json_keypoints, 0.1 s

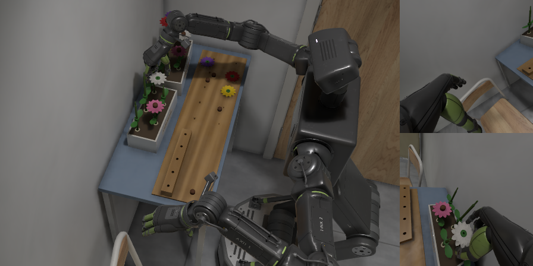R 613 -171 980, -11 9 -99, 73 69 -2, 41, tips 15 8 124, 15 85 125, 6 45 64, -10 41 57, -22 41 52. L 382 448 1071, 0 0 -100, -100 0 0, 96, tips 15 12 123, 21 -106 124, 4 -106 125, -13 -107 122, -28 -104 102. Base. Camera 221 992 2254, 11 -60 -80, -97 -25 5
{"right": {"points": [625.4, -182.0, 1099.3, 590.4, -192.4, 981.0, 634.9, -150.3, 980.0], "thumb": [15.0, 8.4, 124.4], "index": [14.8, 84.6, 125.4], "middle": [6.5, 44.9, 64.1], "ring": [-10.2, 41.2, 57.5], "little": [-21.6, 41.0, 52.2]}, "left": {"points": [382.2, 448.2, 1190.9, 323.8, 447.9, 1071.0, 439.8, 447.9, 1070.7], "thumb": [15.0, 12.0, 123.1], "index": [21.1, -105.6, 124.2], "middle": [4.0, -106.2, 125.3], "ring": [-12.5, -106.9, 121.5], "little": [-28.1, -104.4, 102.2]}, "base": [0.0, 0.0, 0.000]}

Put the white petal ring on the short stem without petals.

{"right": {"points": [633.7, -179.2, 1093.3, 604.8, -184.5, 974.7, 638.7, -152.7, 974.1], "thumb": [15.0, 15.9, 124.3], "index": [15.8, 77.0, 125.3], "middle": [6.5, 45.0, 64.0], "ring": [-10.4, 41.4, 57.3], "little": [-21.1, 40.8, 52.5]}, "left": {"points": [382.4, 448.2, 1190.8, 324.0, 447.8, 1071.0, 440.0, 447.8, 1070.6]}, "base": [-0.1, 0.0, 0.000]}
